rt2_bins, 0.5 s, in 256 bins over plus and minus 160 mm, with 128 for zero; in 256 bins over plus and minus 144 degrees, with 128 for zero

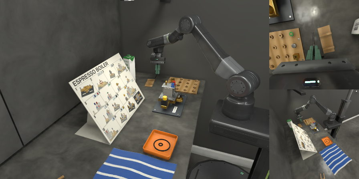R 648 -256 97, -7 20 -98, 99 9 -6, 5. Base. Camera 83 992 664, 47 -75 -46, -86 -51 -4

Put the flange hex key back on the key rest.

0 159 127 119 138 127 136 254 128 128 128
